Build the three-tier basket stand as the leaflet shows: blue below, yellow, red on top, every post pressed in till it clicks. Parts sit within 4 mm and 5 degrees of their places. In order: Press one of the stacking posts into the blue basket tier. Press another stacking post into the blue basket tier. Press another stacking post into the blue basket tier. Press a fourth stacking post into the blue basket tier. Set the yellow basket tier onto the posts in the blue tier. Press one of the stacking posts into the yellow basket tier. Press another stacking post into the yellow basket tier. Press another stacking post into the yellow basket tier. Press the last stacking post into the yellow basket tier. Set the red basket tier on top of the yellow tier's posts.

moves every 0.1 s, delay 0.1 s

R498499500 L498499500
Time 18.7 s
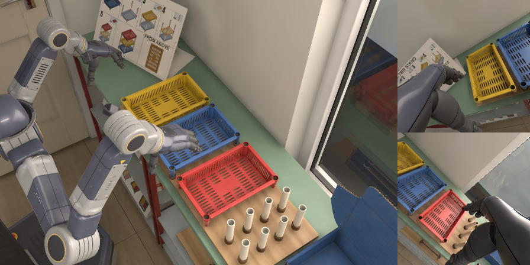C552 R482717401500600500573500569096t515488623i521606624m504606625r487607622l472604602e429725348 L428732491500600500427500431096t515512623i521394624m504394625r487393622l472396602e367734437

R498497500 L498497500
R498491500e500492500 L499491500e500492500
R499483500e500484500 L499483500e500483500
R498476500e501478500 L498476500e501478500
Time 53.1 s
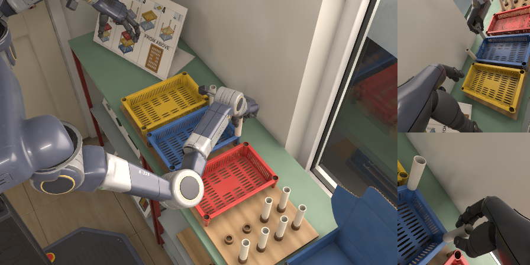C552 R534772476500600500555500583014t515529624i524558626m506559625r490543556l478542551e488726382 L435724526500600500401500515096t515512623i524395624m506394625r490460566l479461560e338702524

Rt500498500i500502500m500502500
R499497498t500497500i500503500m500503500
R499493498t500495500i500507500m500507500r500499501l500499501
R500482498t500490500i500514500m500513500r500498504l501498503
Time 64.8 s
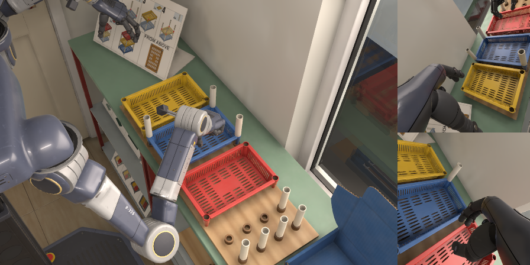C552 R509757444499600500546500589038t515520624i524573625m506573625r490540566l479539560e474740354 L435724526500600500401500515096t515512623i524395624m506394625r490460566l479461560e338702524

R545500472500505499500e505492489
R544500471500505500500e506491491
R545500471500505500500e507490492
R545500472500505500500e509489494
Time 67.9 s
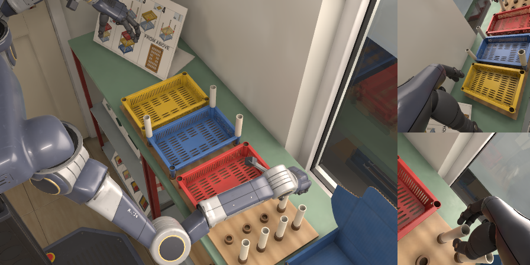C552 R564778410500600500566500575024t515526624i524565626m506565625r490540566l479539560e481732352 L435724526500600500401500515096t515512623i524395624m506394625r490460566l479461560e338702524

Ri500495500m500495500
Rt499504500i500494500m500495500
R499497499t499499500i500494500m500498500
R499488499500499500500t500505499i500498499m500498499
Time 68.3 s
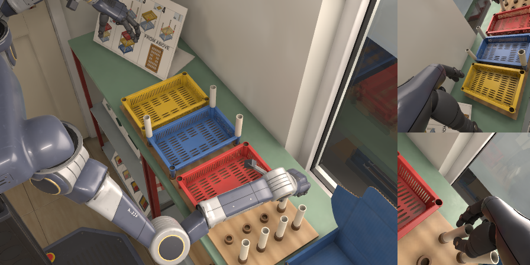C552 R564779410500600500566500575017t515528625i524559626m506560626r490540566l479539560e481732352 L435724526500600500401500515096t515512623i524395624m506394625r490460566l479461560e338702524

R499477499500498500500t502515496i499495498m500495497r500500498l500501498
R496463501500498500500t502519494i499495497m500494496r500500497l501500497
R490454503500497500500t502517495m500494497l501501497e508486491
R476459508500496500500t502517495i498491497m500491497r500500497l501501497
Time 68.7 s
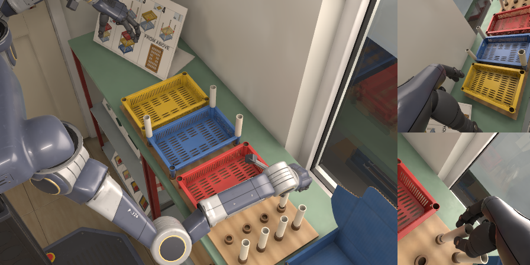C552 R563767411500600500564500577014t515530624i524559626m506560625r490540564l479539557e483728349 L435724526500600500401500515096t515512623i524395624m506394625r490460566l479461560e338702524

R461472513500496500500t502518494i498489496m499489496r500500497
R452486516500496501500t502520493i497488496m499488495l500500498
R448495518500497501500t503522493r500500497l500500498
R447500519500497501500l500500498
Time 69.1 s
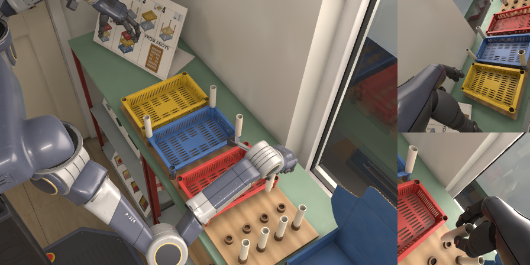C552 R546757417500600500560500580013t515530624i524559625m506559625r490540561l479540555e477733346 L435724526500600500401500515096t515512623i524395624m506394625r490460566l479461560e338702524

R447501519500497501500r500501497l500501498e482516499
R447500519500496500500e484514500
R447499518500496500500e484514503
R446500518500497501500i498488495r499501499l500501499e484514506
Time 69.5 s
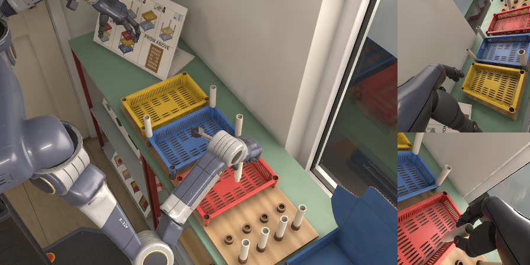C552 R523757425501600500556499583013t516531624i523559626m506559625r490541558l479541552e468741346 L435724526500600500401500515096t515512623i524395624m506394625r490460566l479461560e338702524

R447500518500497501500
R447500518500496501500
R447500518500496500500t502522492i498488496r500501499l500500499
R448501518500497500500
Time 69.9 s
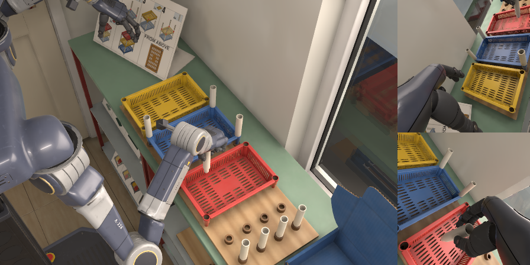C552 R500757433500600500551500586013t516531624i524559625m506559625r490542557l478542552e461747350 L435724526500600500401500515096t515512623i524395624m506394625r490460566l479461560e338702524

R450501518500497501500e491508511
R459505514500497501500
R472509509500498500500
R485509504
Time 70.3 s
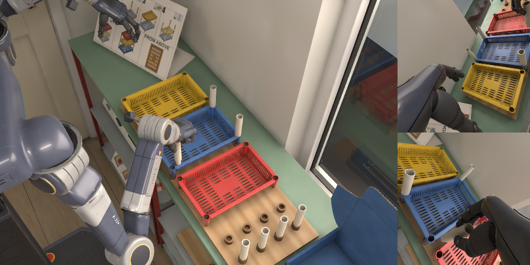C552 R481759441500600500548500588013t516531624i524559626m506559625r490542556l478542551e455751354 L435724526500600500401500515096t515512623i524395624m506394625r490460566l479461560e338702524

R495506500
R500504498
R500504498
R500502499
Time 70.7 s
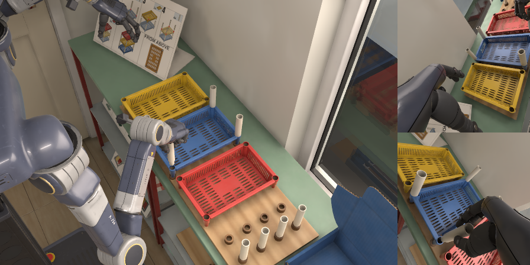C552 R479761441500600500548500588013t516531624i524559626m506559625r490542556l478542551e452752354 L435724526500600500401500515096t515512623i524395624m506394625r490460566l479461560e338702524

hold
hold
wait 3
R500500498
hold
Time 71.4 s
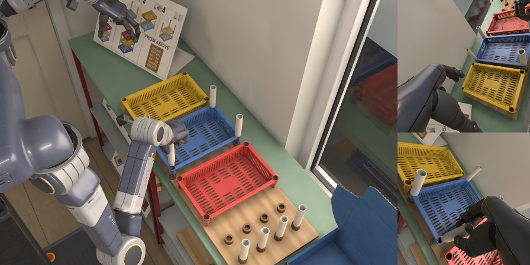C552 R479762441500600500548500588013t516531624i524559626m506559625r490542556l478542551e452752354 L435724526500600500401500515096t515512623i524395624m506394625r490460566l479461560e338702524

R500500498
hold
hold
R499500499
R498502499
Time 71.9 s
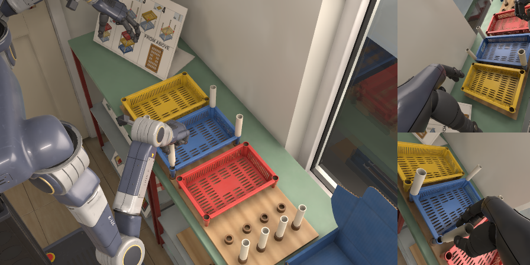C552 R479762441500600500548500588013t516531624i524559626m506559625r490542556l478542551e451752354 L435724526500600500401500515096t515512623i524395624m506394625r490460566l479461560e338702524

R498504499
R498505499
R498505499
R499505499
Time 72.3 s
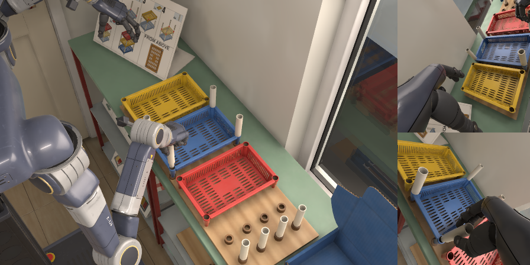C552 R478764441500600500548500588013t516531624i524559626m506559625r490542556l478542551e449753353 L435724526500600500401500515096t515512623i524395624m506394625r490460566l479461560e338702524

R500505499
R501505499
R501505500
R501505499
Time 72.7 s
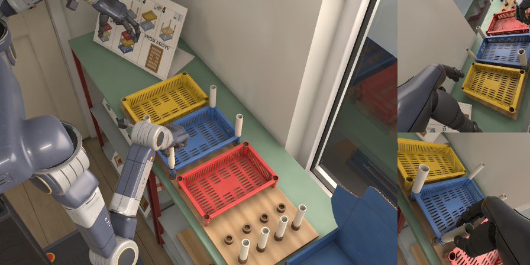C552 R479766442500600500548500588013t516531624i524559626m506559625r490542556l478542551e447753353 L435724526500600500401500515096t515512623i524395624m506394625r490460566l479461560e338702524

R500505498
R499505498
R500505499
R500505499
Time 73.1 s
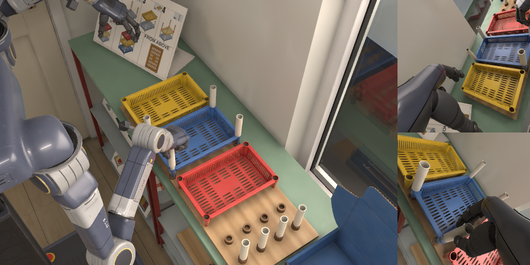C552 R479769442500600500548500588013t516531624i524559626m506559625r490542556l478542551e445753353 L435724526500600500401500515096t515512623i524395624m506394625r490460566l479461560e338702524

R500505498
R500505498
R499505499
R499505499
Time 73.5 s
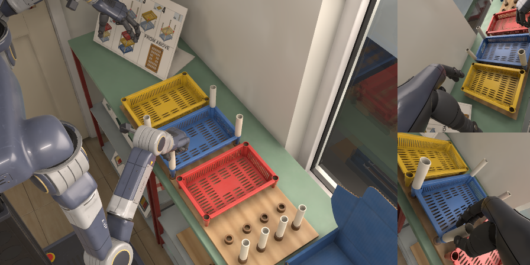C552 R479771441500600500548500588013t516531624i524559626m506559625r490542556l478542551e444754352 L435724526500600500401500515096t515512623i524395624m506394625r490460566l479461560e338702524

R499505499
R500506498
R500508498
R500510498
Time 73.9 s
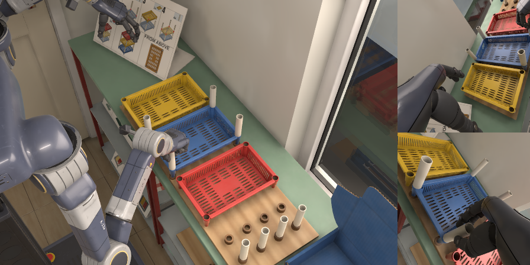C552 R479772441501600501548499588013t516531624i524559626m506559625r490542556l478542551e443753351 L435724526500600500401500515096t515512623i524395624m506394625r490460566l479461560e338702524

R500500499
hold
hold
hold
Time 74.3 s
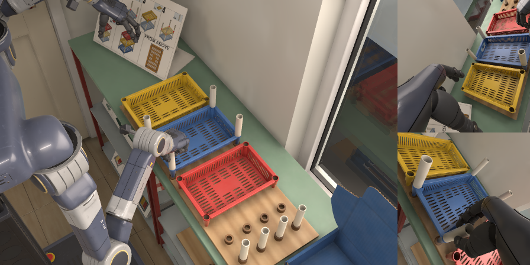C552 R479772441500600500548500588013t516530624i524559626m506559625r490542556l478542551e443754352 L435725526500600500401500515096t515512623i524395624m506394625r490460566l479461560e338702525

hold
hold
R500499499t501515495i499492497m500493497 L505503500500498500500t500495501i500509501m500506500
Rt500504499i500498499m500498499 L512507502500496500500t500488501i500515501m500512500
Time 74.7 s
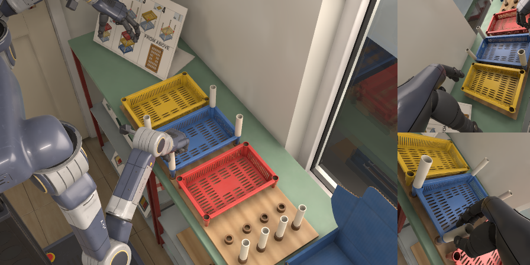C552 R479772441500600500548500588013t516530624i524559626m506559625r490542556l478542551e443754352 L436725526500600500401500514096t515511623i524397625m506395625r490460566l479461560e339702525

R500498499t500499500i500501500m500501500 L520512503500493500500i500514500m500512500
R500497498t500498500i499503500m500502500 L527517505500491500500t500487500i500511500m500512500
R500495498500501500500t500497500i499504500m500503500 L531520506500490500500t500487500i500512500m500512500
R500490499501502499500t500495500i500507500m500506500r500500501l500500501 L533521507501489500500t500486500i500513500m500512500e525501507
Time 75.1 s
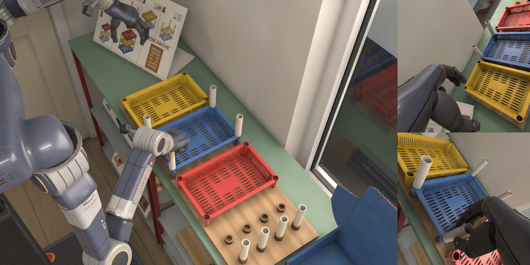C552 R479771441500600500548500588019t516527624i524562626m506561625r490542556l478542551e444754352 L447732529500600499400500501068t515495624i524414625m506411625r490460566l479461560e347704527

R498477500502505499500t500492500i500509500m500509500r500500503l500499504 L534521507501488500500t500487500i500512500m500512500
R495467503502508498500t500495500r500499503l500499503 L534521507501488499500t500489500i500511500m500512500
R486472516502509497500t500499500r500498507l501498505e526496518 L532521507501489499500t500490500i500505500m500511500
R479482529503510497500i500501500l501500503e533493525 L530520507501489499500t500497500i500504500m500505500
